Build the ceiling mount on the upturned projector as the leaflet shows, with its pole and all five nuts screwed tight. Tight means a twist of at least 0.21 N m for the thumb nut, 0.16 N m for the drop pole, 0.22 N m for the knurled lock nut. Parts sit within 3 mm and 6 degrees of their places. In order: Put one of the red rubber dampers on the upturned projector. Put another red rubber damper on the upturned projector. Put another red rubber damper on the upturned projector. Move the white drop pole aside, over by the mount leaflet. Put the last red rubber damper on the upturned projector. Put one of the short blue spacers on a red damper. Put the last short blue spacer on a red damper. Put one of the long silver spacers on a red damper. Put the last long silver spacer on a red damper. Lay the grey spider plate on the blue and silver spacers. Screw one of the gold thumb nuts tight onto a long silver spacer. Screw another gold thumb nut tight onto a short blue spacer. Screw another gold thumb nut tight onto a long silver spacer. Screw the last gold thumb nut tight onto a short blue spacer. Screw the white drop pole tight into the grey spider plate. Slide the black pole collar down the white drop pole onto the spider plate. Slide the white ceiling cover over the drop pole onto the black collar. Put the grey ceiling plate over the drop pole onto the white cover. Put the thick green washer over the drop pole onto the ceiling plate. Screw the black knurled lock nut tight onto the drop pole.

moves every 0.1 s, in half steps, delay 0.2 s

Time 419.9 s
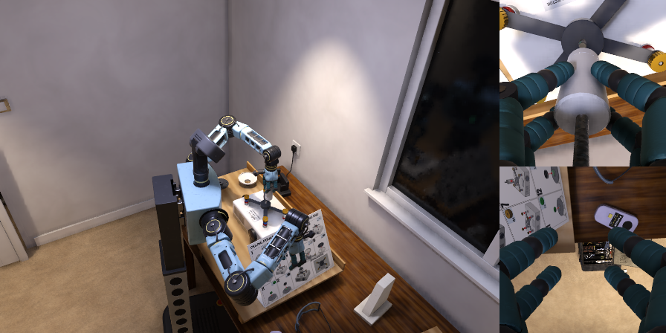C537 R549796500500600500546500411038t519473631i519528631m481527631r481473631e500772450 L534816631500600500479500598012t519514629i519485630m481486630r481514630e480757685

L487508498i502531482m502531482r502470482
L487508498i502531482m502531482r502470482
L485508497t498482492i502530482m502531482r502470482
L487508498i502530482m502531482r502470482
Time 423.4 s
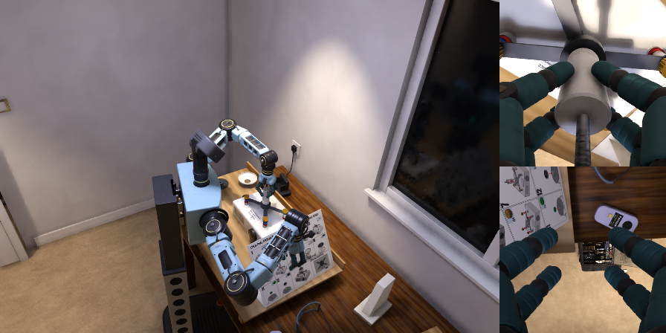C537 R549796499500600500546500411038t519473631i519528631m481527631r481473631e500772450 L531822630499600500588501452012t519514630i519486630m481486630r481514630e479764687

L498500503498642499500t498482492i502530482m502530482r502469481
L498500503498642499500i502530482m502530482r502469481
L499500502500640500500i502530482m502530482r502469481
L499500502500640500500i502530482m502530482r502469481e503504499
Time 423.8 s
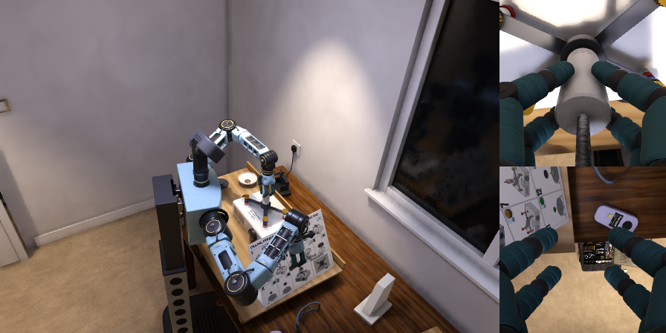C537 R549796499500600500546500411038t519473631i519528631m481527631r481473631e500772450 L531822630499600500527500404012t519514630i519486630m481486630r481514630e479765687

L499500502500640500500i503530482m502530482r502469481
L499500502498642499500i503530482m503530482r503469481
L497500501498642499500i503530482m503530482r503469481
L497500501498642499500i503530482m503530482r503469481
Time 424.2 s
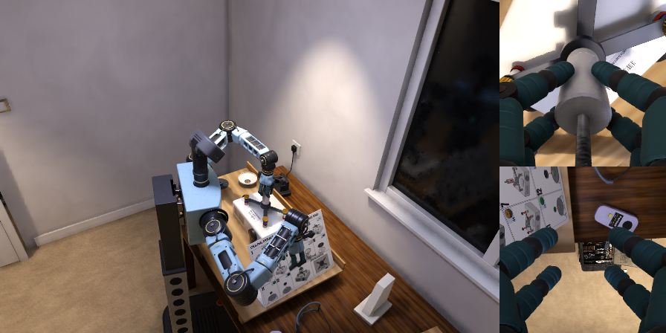C537 R549796499500600500546500411038t519473631i519528631m481527631r481473631e500772450 L531822630499600500451500413012t519514630i519486630m481486630r481514630e480766687

L497500501500642500500i503530482m503530482r503469481e504502498
L497500501500640500500i503530482m503530482r503469481
L497500501500640500500i503530482m503530482r503469481
L497500501500640500500i503530482m503530482r503469481
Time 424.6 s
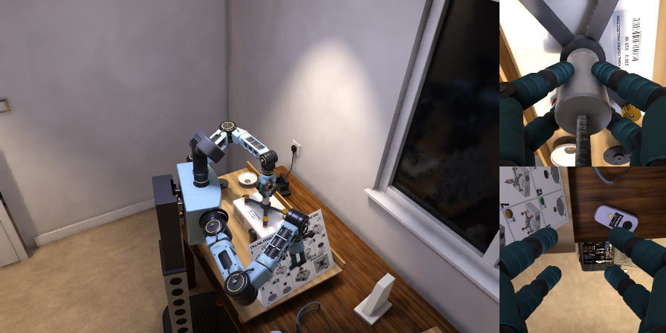C537 R549796500500600500546500411038t519473631i519528631m481527631r481473631e500772450 L531823630500600500403500474012t519514630i519486630m481486630r481514630e480767687

L497500501500628500500i503530482m503530482r503469481
L497500501500590500500i503530482m503530482r503469481
Li503530482m503530482r503469481
Li503530482m503530482r503469481
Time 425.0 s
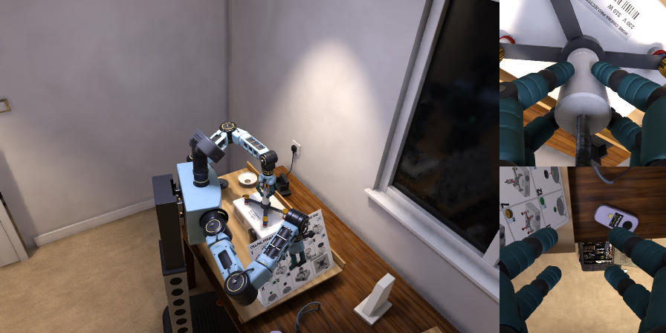C537 R549796500500600500546500411038t519473631i519528631m481527631r481473631e500772450 L531823630500600500412500547012t519514630i519486630m481486630r481514630e480768687

Li503530482m503530482r503469481
Li503530482m503530482r503469481
Lt499484493i502527485m502528484r502472484
Lt499493497i501513494m501513494r501486494
L497500501500498500500t500501500i500499500m500499500r500501500
L497500501500466500500t500503500i500497500m500497500r500502500e501492498
L497500501500422500500t500504500i500496500m500496500r500504500
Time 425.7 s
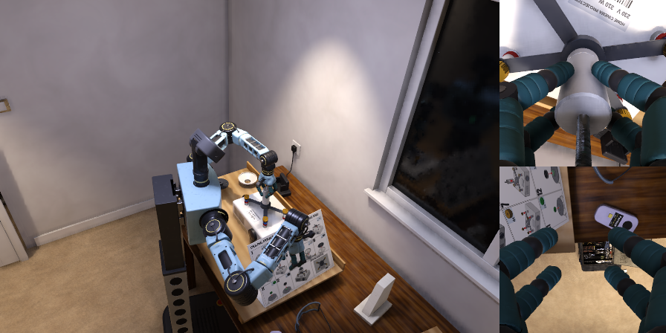C537 R549796500500600500546500411038t519473631i519528631m481527631r481473631e500772450 L531823630500600500419500558013t519514630i519485630m481486630r481515630e480768687

L497498501500382500500t499511500i500490500m500489500r500511500
L497498501500362500500t499512501i500488501m500488501r500513501
L497498501500354500500t499508501m500491501r500510501e501492498
L497498501498352499500i500496501m500496501r500504501
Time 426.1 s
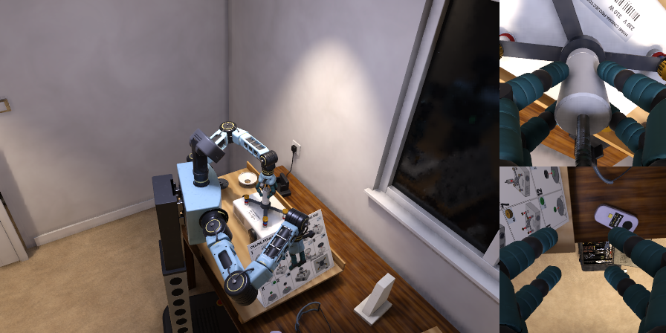C537 R549796500500600500546500411038t519473631i519528631m481527631r481473631e500772450 L531823630499600500404499529024t519520630i519480630m481480630r481520630e480767687

L496498502498350499500
L496496502500350500500r500499500
L497498501500350500500e498488499
L497498501500352500500
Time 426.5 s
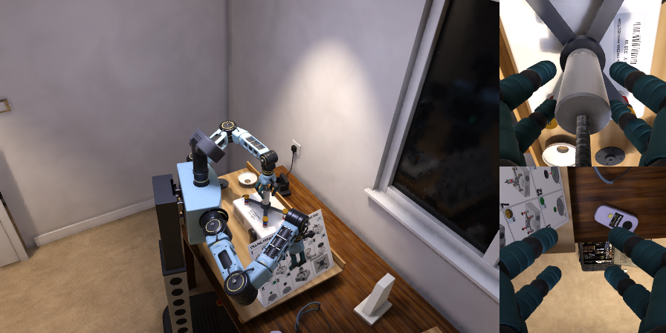C537 R549796500500600500546500411038t519473631i519528631m481527631r481473631e500772450 L531822630500600500414500449041t518528631i519472631m481471631r481529631e480767687

L497498501500352500500
L497498501500352500500
L497498501500350500500
L497500501500350500500e502492497
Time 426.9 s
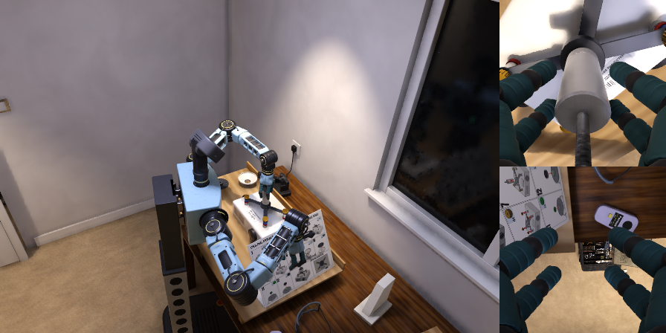C537 R549796499500600500546500411038t519473631i519528631m481527631r481473631e500772450 L531822630500600500480500402040t518528631i519472631m481471631r481528631e479765687

L497500501500350500500
L497500501500352500500
L497498501500352500500
L497498501502352501500e502488497
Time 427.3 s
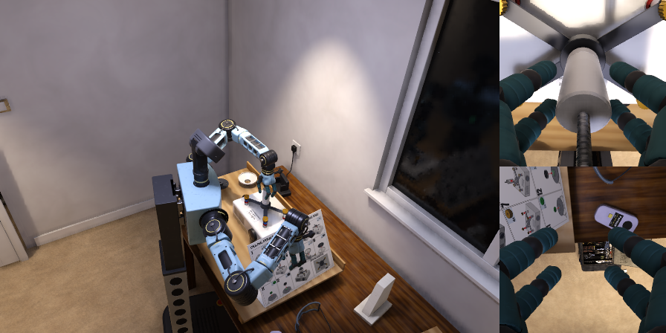C537 R549796500500600500546500411038t519473631i519528631m481527631r481473631e500772450 L531822630500600500560500420040t518528631i519472631m481471631r481528631e479764687

L497500501502350501500
L497500501500350500500
L497500501500350500500
L497498501500350500500e498488499
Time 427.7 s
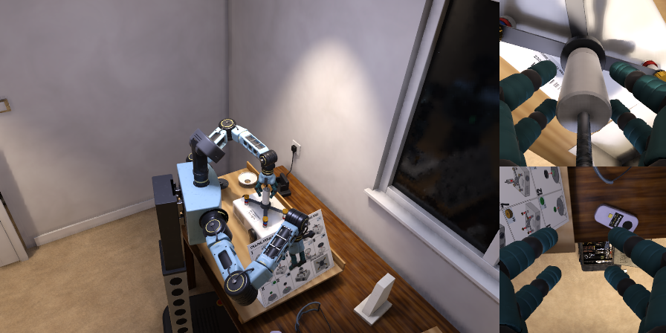C537 R549796500500600500546500411038t519473631i519528631m481527631r481473631e500772450 L530822630500600500600500490040t518528631i519472631m481471631r481528631e479763687

L497498501500352500500
L499498502500352500500
L497500501500352500500
L497500501500352500500e498488499
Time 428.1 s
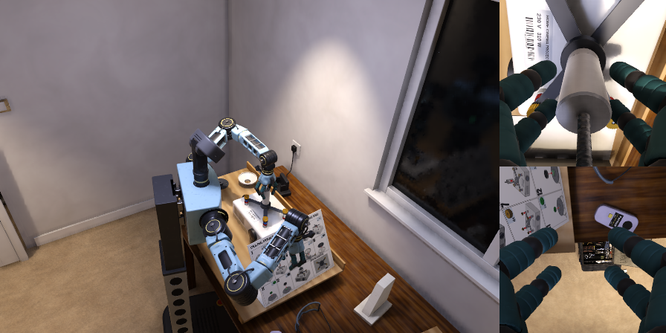C537 R549796500500600500546500411038t519473631i519528631m481527631r481473631e500772450 L530822630500600500574500568040t518528631i519472631m481471631r481528631e479761686

L497500501500384500500
L497498501500428500500
hold
hold
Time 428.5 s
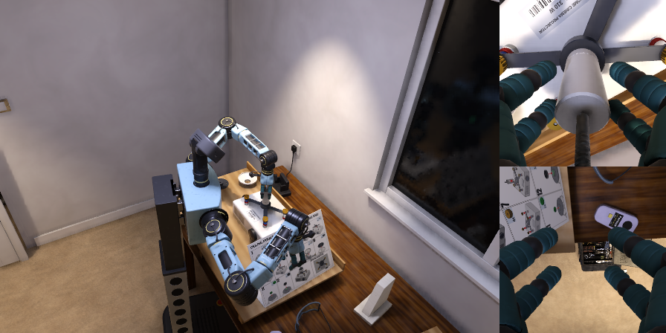C537 R549796500500600500546500411038t519473631i519528631m481527631r481473631e500772450 L530822630500600501503499600040t518528631i519472631m481471631r481528631e479760686

L499500502
hold
L499500502498502499500t500492500i500508500m500509500r500492500
Lt500488500i500512500m500512500r500488500
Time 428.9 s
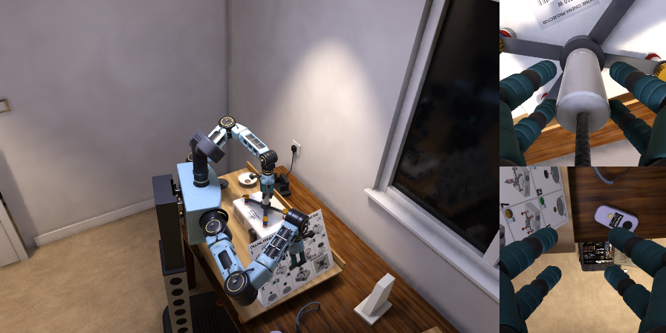C537 R549796500500600500546500411038t519473631i519528631m481527631r481473631e500772450 L530822630500600501489499599040t518528631i519472631m481471631r481528631e479759686

L499500502498504499500t500488500i500512500m500512500r500488500
Lt500496500i500504500m500504500r500496500
L497500501498516499500t500493498i500512496m500512496r500489496
L497500501500550500500t500485493i500525488m500524488r500477489
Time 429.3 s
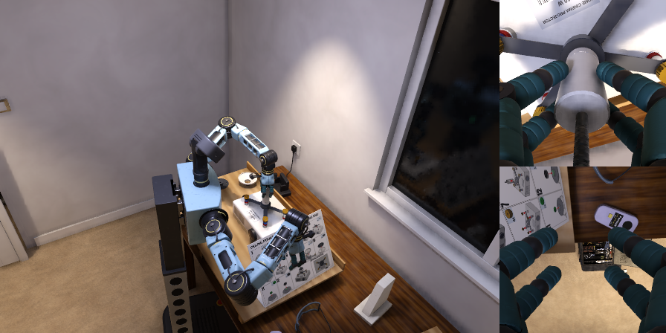C537 R549796500500600500546500411038t519473631i519528631m481527631r481473631e500772450 L531822630500600500490500599020t518518631i519481631m481482631r481518631e479759686

L497500501500590500500t500482491i500530484m500528485r500472485
L497498501501618498500t500486494i500524489m500522490r500479490
L497496501501632498500t500486494i500526487m500523489r500477489
L496496502501636498500t499484492i500529484m500526486r500474486e503506499
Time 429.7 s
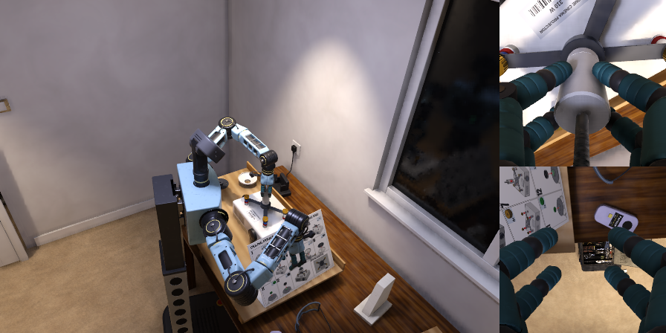C537 R550796499500600500546500411038t519473631i519528631m481527631r481473631e500772450 L531822630500600499520501598014t519515629i519484630m481486630r481514630e479760686

L496498502501638498500t499481491i500532481m500529483r500471483
L498498503501638498500
L498496503501638498500e499502502
L498496503501638498500
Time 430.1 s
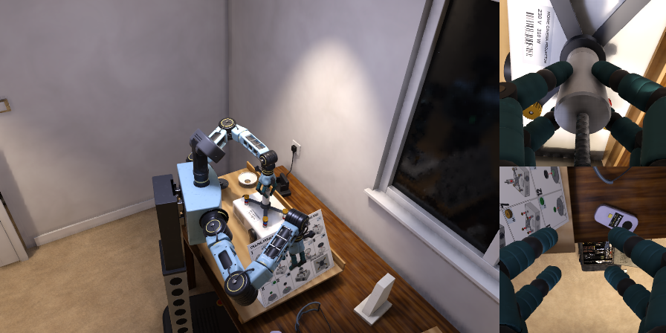C537 R549796499500600500546500411038t519473631i519528631m481527631r481473631e500772450 L531822630500600500582500557013t519514629i519485630m481486630r481514630e479762687

L498496503501638498500
L498496503499640497500
L498496503499640497500
L498496503501638498500e499502502
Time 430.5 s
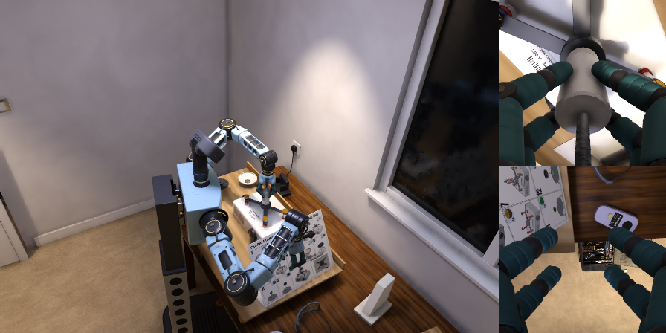C537 R549796499500600500546500411038t519473631i519528631m481527631r481473631e500772450 L531823630500600500599500483013t519514629i519485630m481486630r481514630e479763687

L499496502501638498500
L499496502501638498500
L499496502501638498500
L499496502499638497500
